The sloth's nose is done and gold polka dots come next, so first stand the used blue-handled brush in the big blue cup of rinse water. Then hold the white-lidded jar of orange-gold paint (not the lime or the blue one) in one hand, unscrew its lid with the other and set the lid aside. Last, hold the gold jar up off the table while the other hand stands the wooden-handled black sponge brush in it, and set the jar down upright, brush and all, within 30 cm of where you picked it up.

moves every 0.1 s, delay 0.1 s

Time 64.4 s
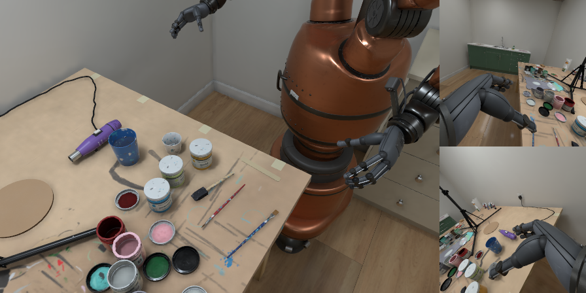C547 R473617486487534407404519520081t513490603i518589604m503590605r489590602e533531544 L562616349415552508515510598081t513510603i518411604m503411605r489410602e613523381

hold
Lm500501500
Li498500500m500516499r500509501
Li496500500m500537488r500536496
Li496500500m501548468r502554473
Li497500500m502537463r502546457
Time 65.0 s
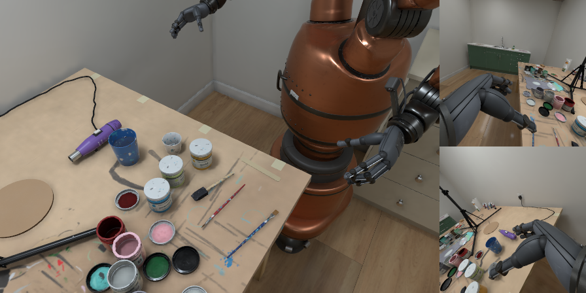C547 R473617486487534407404519520081t513490603i518589604m503590605r489590602e533531544 L562616349415552508515510598069t513510603i514411604m504446594r489444598e613523381

Lm502517472r502523461
hold
Lm500502494
Lt500499500i500501500m500500496r500499495
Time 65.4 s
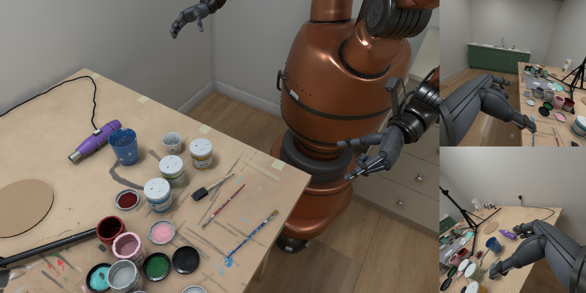C547 R473617486487534407404519520081t513490603i518589604m503590605r489590602e533531544 L562616349415552508515510598061t513510603i513411604m505463566r491467560e613523381

L496505495501498498500t500492501i499509500
L489513486503495494500t500488496i500512495
L483521485504492490500t500485490i500515488m500500499
L480526490504489488500t500487487i500512488
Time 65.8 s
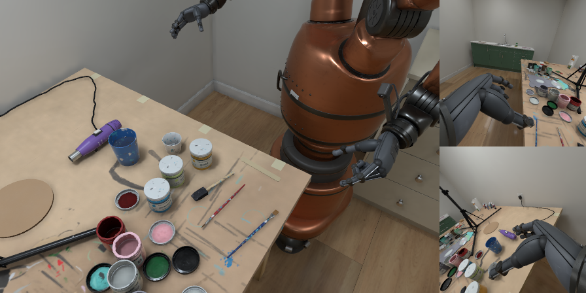C547 R473617486487534407404519520081t513490603i518589604m503590605r489590602e533531544 L559620345418557505511506599046t513501603i513423602m505463563r491466555e612524380

L483523497504491490500t500490490i500510492
L489514502503494493500t501489494i501510497
L494509503502496495500t501490498i501508499
L495507503501497496500t500495499i500504499
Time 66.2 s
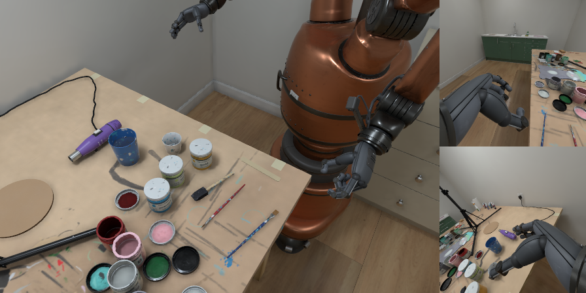C547 R473617485487534407404519520081t513490603i518589604m503590605r489590602e533531544 L553629344426567499500500600024t513487591i513436592m505463562r491466555e605527377

L495508502501497497500t500490498i501509497m500500498r500500498
L495511504503497497500t500499500i500501500m500501500r501500500e478503500
L495510503502497496500m500500501r500500501e461499507
L494509504502497496500t500502500i500501500m500500501r500500501e449500513
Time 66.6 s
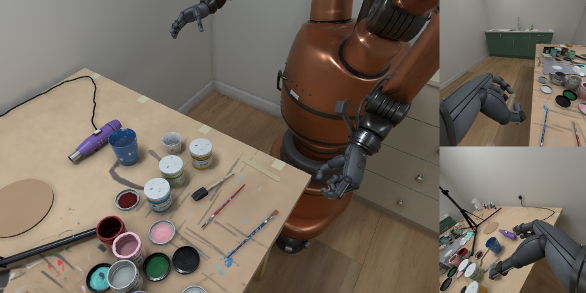C547 R473617485487535407404519521081t513490603i518589604m503590605r489590602e533531544 L551634345429571498495497600014t514479590i514442591m505464562r492466555e599528377

L495511505503496496500t500501500i500499500e441504519
L495506501501497496500e437505527
L495504500500497497500e440509530
L496505501500497497500e445514530
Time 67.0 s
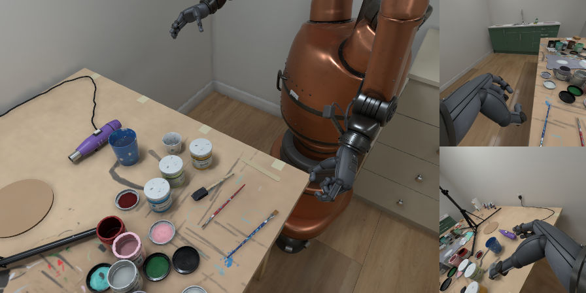C547 R473617485487534407404519520081t513490603i518589604m503590605r489590602e533531544 L549638346434575497489495599017t514481590i514441591m505463562r491466555e569530388

L496505501500497496500e450517532
L495506502500497496500e457518531
L494507502501497497500e462521530
L490513500502495494500e453533543
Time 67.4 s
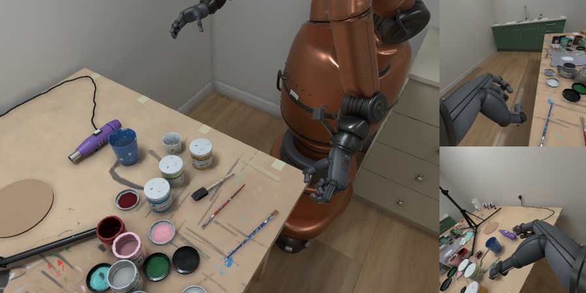C547 R473617486487534407404519521081t513490603i518589604m503590605r489590602e533531544 L547640347438578495485495599017t514481590i514441591m505463562r491466555e554536398

L484522499504492490500e451542552
L479528498505489488500e463539547
L479530498505488487500e477532535
L480530498505488487500e485526524
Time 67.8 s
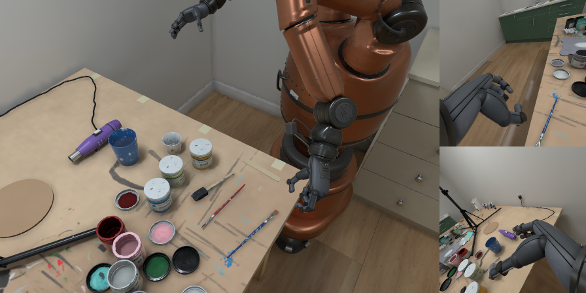C547 R473617486487534407404519521081t513490603i518589604m503590605r489590602e533531544 L540650346451587493472492596017t514481590i514441591m505463562r491466555e536551417

L481530498505488487500e491520511
L480530498505489487500e496514497
L480531497505489487500
L479532496505489486500e506508468
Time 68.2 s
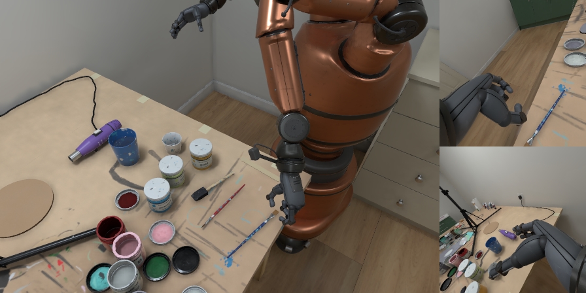C547 R473617486487534407404519520081t513490603i518589604m503590605r489590602e533531544 L531666345472596493453493588017t514481590i514441591m505463562r491466555e532561420

L478532496506489487500
L477532495505489488500e512522454
L478533496505489488500e512534459
L481529496504491490500e510541468
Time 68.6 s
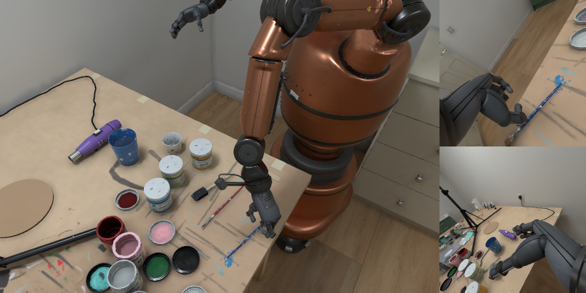C547 R473617485487534407404519520081t513490603i518589604m503590605r489590602e533531544 L522680343492600497438497578017t514481590i514441591m505463562r491466555e536571401

L484523497503493492500e509540477
L490514498502496495500
hold
hold
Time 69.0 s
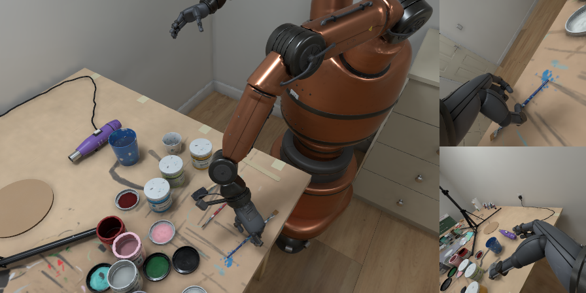C547 R473617485487534407404519520081t513490603i518589604m503590605r489590602e532531544 L517687342501600500432500574017t514481590i514441591m505463562r491466555e539583395

hold
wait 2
L500500500
L500502500
L500505500
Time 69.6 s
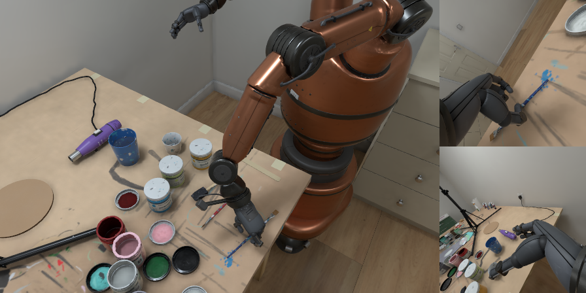C547 R473617485487534407404519520081t513490603i518589604m503590605r489590602e532531544 L517687342500600500433500574017t514481590i514441591m505463562r491466555e539583395

L499505499
L499505498
L499505499
L500505500500501501500
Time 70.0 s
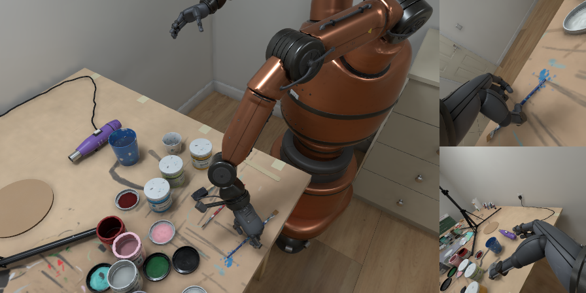C547 R473617486487534407404519520081t513490603i518589604m503590605r489590602e532531544 L517690342500600500433500574017t514481590i514441591m505463562r491466555e539587395

L499505500
L500505499
L500505500
L500505500
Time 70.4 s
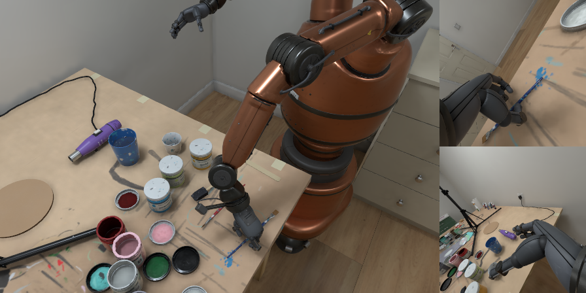C547 R473617486487534407404519520081t513490603i518589604m503590605r489590602e532531544 L517692341500600500433500574017t514481590i514441591m505463562r491466555e539588394

L500505500
L500505500
L500505500
L501505500
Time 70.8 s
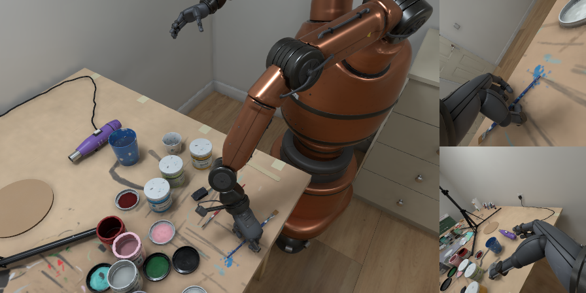C547 R473617486487534407404519520081t513490603i518589604m503590605r489590602e532531544 L516694342500600500433500574017t514481590i514441591m505463562r491466555e540592394

L501505500
L500499500
L500499500
Li499499501
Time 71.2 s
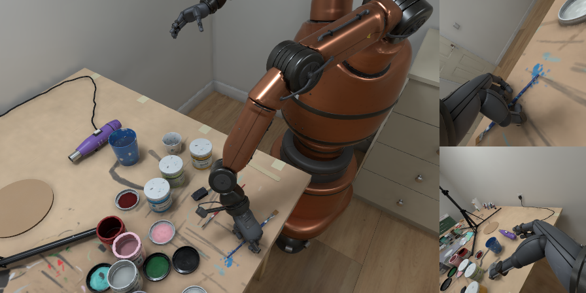C547 R473617486487534407404519520081t513490603i518589604m503590605r489590602e532531544 L516695342499600500433500574017t514481590i514441591m505463562r491466555e540592394

Li500500501
hold
hold
Lt500498500i500502500
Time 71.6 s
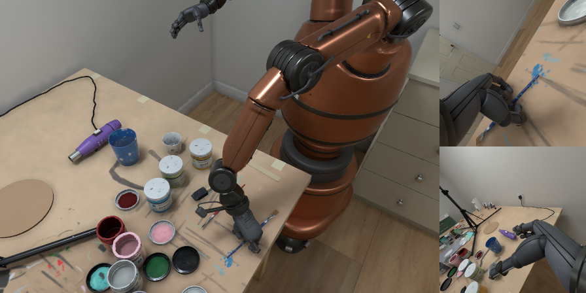C547 R473617486487534407404519520081t513490603i518589604m503590605r489590602e532531544 L516695341500600500433500574017t514481590i514441591m505463562r491466555e540592394

Lt501495500i501505500
hold
Li501505500
Lt500498500i500504500
Lt500498500i500504500
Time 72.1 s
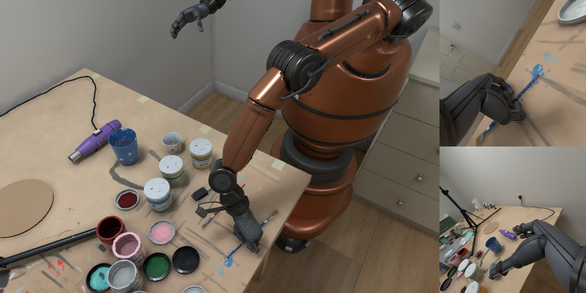C547 R473617486487534407404519520081t513490603i518589604m503590605r489590602e532531544 L516695341500600500433500574010t515477590i515446591m505463562r491466555e540592394

Lt499503500i500504500
Li500504501
Li501504501
Lt500502500i500504500
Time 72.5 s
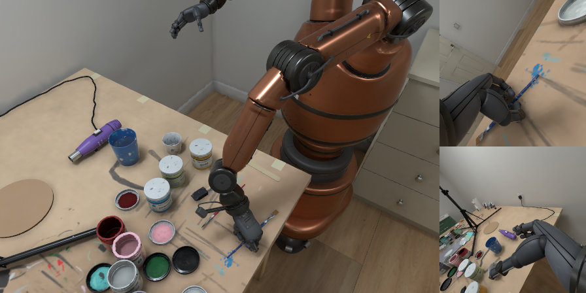C547 R473617486487534407404519520081t513490603i518589604m503590605r489590602e532531544 L516695341500600500433500574009t514478590i515451592m505463562r491466555e540592394

Li500505500
Li500505500
Lt500499500i500501500
Lt501496499i501502498m500500499r500500499
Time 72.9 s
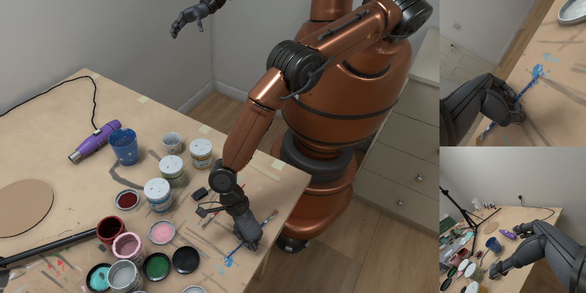C547 R473617486487534407404519520081t513490603i518589604m503590605r489590602e532531544 L516695341500600500433500574008t514479590i516455592m505464562r491466555e540592394

Lt501493498i501504497m500500497r500500497
hold
Lt500495499i500504499m500500497
Lt500501501i499497502m500500503r500500502
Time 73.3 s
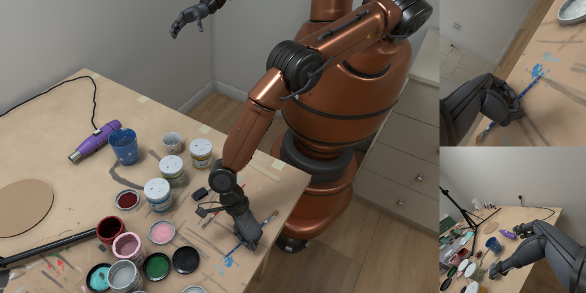C547 R473617486487534407404519520081t513490603i518589604m503590605r489590602e532531544 L516695342500600500433500574000t515474589i517459589m505463560r491466553e540592394

Lt500499500i500500501m500500502
L501501500t500496499i500502499m500499500r500499500
Lt501494499i501505498m500500497r500500498
L500501500t500496499
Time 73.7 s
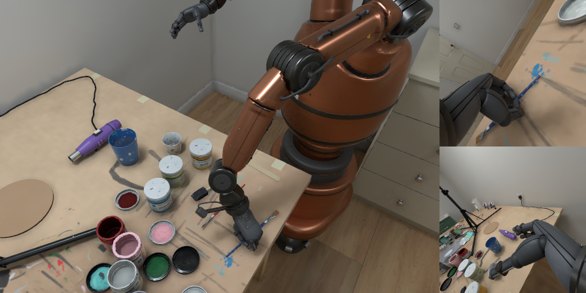C547 R473617486487534407404519520081t513490603i518589604m503590605r489590602e532531544 L517695341500600500433500574000t515472589i516458590m505463560r491466554e540592394

L500502500t501496499m500500497r500500498
Lt500495499r500500498
Lt500495498i500505497m500500497r500500498
L500501500r500500498
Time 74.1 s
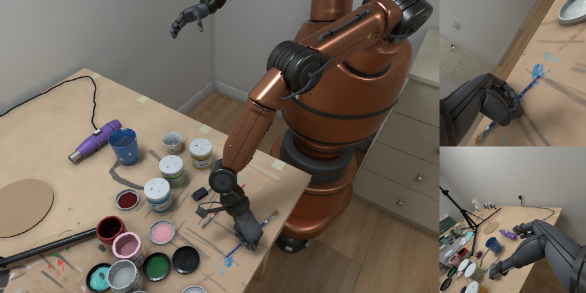C547 R473617486487534407404519520081t513490603i518589604m503590605r489590602e532531544 L517695341499600500433500574000t515472590i517459591m505463557r491466552e540592394

hold
Li498504498m500500498r500499498
L500501501
L500500500
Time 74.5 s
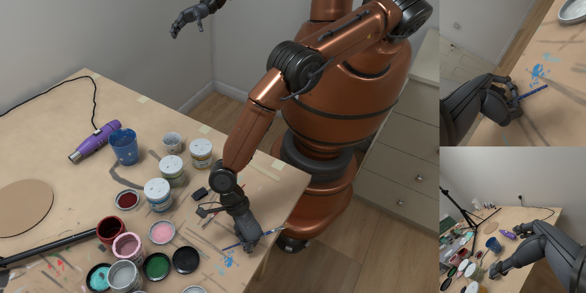C547 R473617486487534407404519520081t513490603i518589604m503590605r489590602e532531544 L516695341499600500433500574000t513472590i518459591m506463555r491465549e540592394

L500497500t503494498m500499499r500499498
L501495500500499499500
L500490501
L500487501
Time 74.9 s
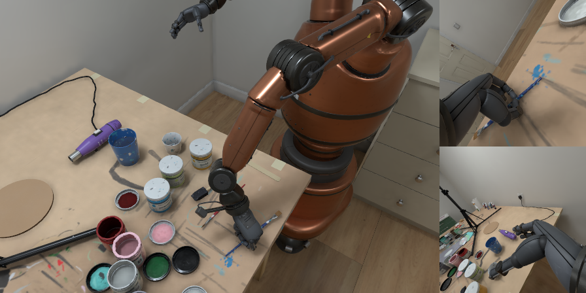C547 R473617485487534407404519520081t513490603i518589604m503590605r489590602e532531544 L517694341500600500433500574000t514471590i516459591m506463553r491464547e540591394

L500483500
L500480500
L500484500
hold
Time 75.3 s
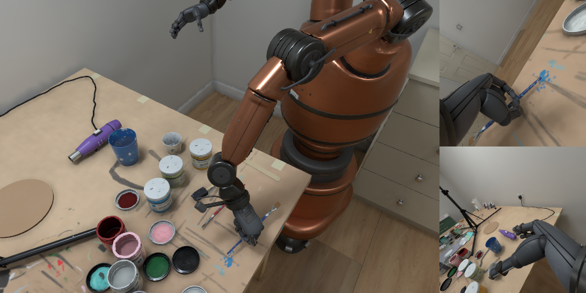C547 R473617485487534407404519520081t513490603i518589604m503590605r489590602e532531544 L516686342500600500433500574000t515471590i516459591m506462553r491464547e539583394

hold
L492488507498503502500
L483474514496506505500
L476465519495509507500e490462524
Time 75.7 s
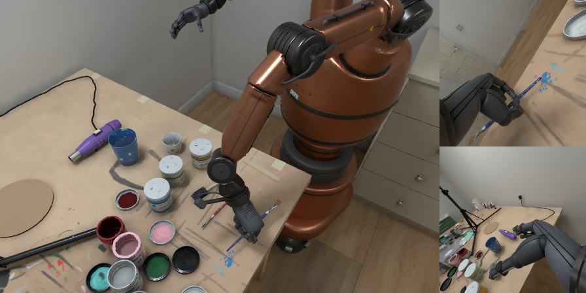C547 R473617485487535407404519520081t513490603i518589604m503590605r489590602e532531544 L514682343498600498435500576000t515471590i516459591m506462553r491464547e538576397

L474463522495510507500e491462529
L471462523495510508500e494464528
L470464524496510509500e496468528
L468468525496510510500
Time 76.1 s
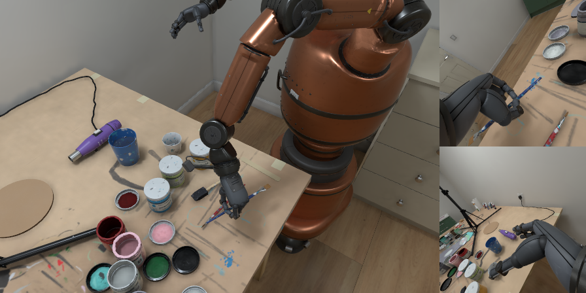C547 R473617486487534407404519520081t513490603i518589604m503590605r489590602e532531544 L503668351487599492445499584000t515471590i516459591m506462553r491464547e535564407

L466472527497511511500
L464477529498511512500
L462481529498511513500
L461485530499511514500
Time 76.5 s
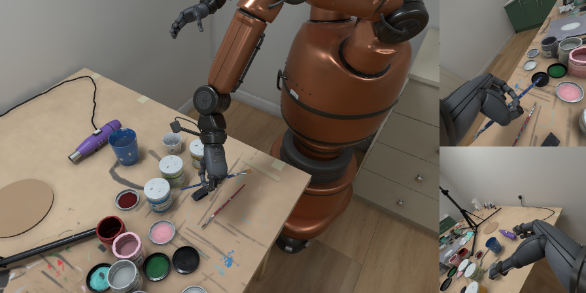C547 R473617486487534407404519520081t513490603i518589604m503590605r489590602e532531544 L486655365467594492462495592000t515471590i516459591m506462553r491464547e534552422

L461488531500512515500e495500535
L461489531500512515500e493508540
L460488531500511514500e494513543
L460488530500511514500e495520546
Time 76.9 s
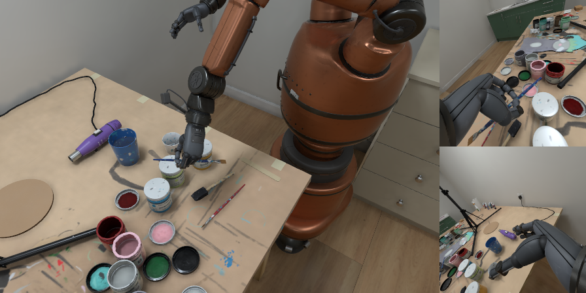C547 R473617485487534407404519520081t513490603i518589604m503590605r489590602e532531544 L470650377449586498479489597000t515471590i516459591m506462553r491464547e532553434

L460489530500511515500e496530549
L460489530500512515500
L460489530500512514500
L460489530499511515500
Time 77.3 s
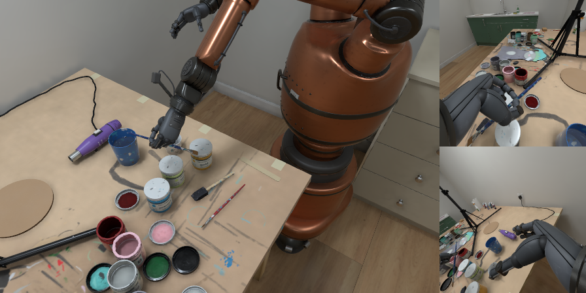C547 R473617486487534407404519520081t513490603i518589604m503590605r489590602e532531544 L452645390432573509498486599000t515471590i516459591m506462553r491464547e530565453

L460489530499511515500
L460489530500512515500
L460489530500512515500
L461490528500511514500t500496498i501505496m500500499
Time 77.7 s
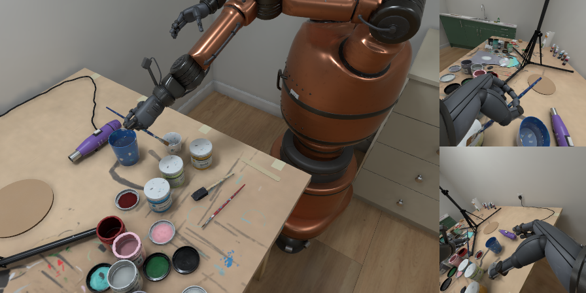C547 R473617486487534407404519520081t513490603i518589604m503590605r489590602e532531544 L433639404420557522519489598000t515471590i516459591m506462553r491464547e531583463

L464491526500510513500
L471492520500508511500
L479494514500506508500
L489497507500503505500
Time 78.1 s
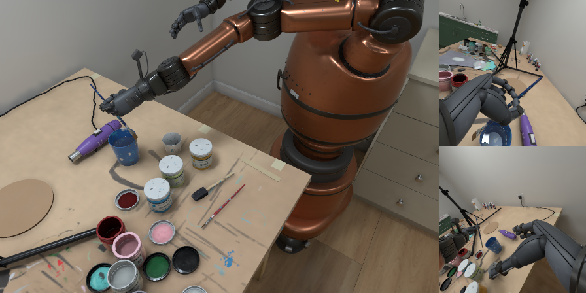C547 R473617486487534407404519520081t513490603i518589604m503590605r489590602e532531544 L418635417416541534535494593000t515471590i517459591m506462552r491464547e531595459

hold
hold
hold
hold
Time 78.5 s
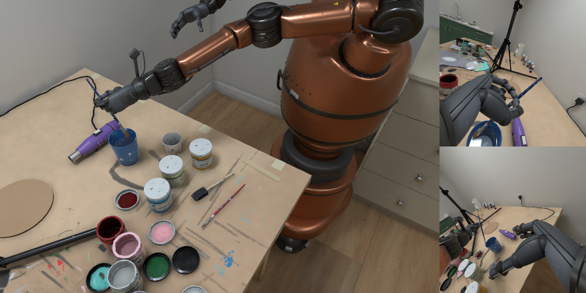C547 R473617486487534407404519520081t513490603i518589604m503590605r489590602e532531544 L415634419415538537538495592000t515471590i517459591m506462552r491464547e531598456

hold
hold
L501499499
hold
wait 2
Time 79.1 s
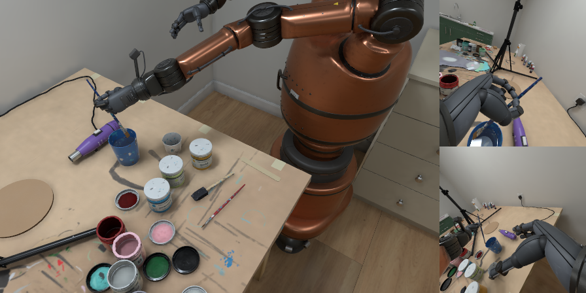C547 R473617486487534407404519520081t513490603i518589604m503590605r489590602e532531544 L415634418415538537538495592000t515471590i517459591m506462552r491464547e531599456

L496504502
L493508505
L493509505
L494507504t501496499
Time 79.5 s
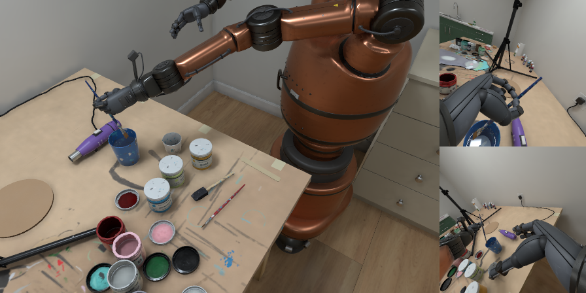C547 R473617485487534407404519520081t513490603i518589604m503590605r489590602e532531544 L412637420415538537538495592000t515471590i517459591m506462552r491464547e531600453

L497504502
L499501501
hold
hold
hold
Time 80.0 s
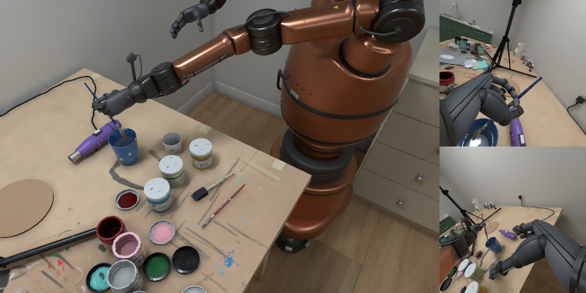C547 R473617486487534407404519520081t513490603i518589604m503590605r489590602e532531544 L411638420415538537538495592000t515471590i517459591m506462552r491464547e531601450

hold
hold
L500499501
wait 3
R500501500 L501501500
R500507500e501508500 L501507500e500509502
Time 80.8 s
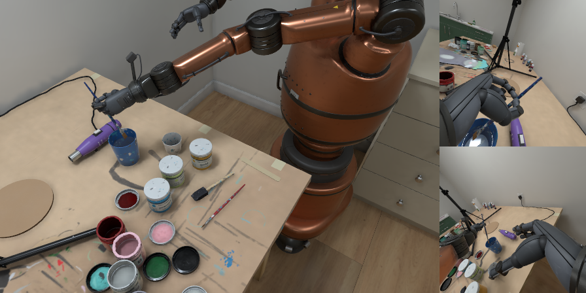C547 R473617486487534407404519520081t513490603i518589604m503590605r489590602e532531544 L411638421415538537538495592000t515471590i517459591m506462552r491464547e531600450

R500515500e501516500 L500515500e500517501
R501522500e500522500 L500523500e500522500
R501525500e497525500 L500525500e500525498
R500525500e497524500 L501524500e501524498
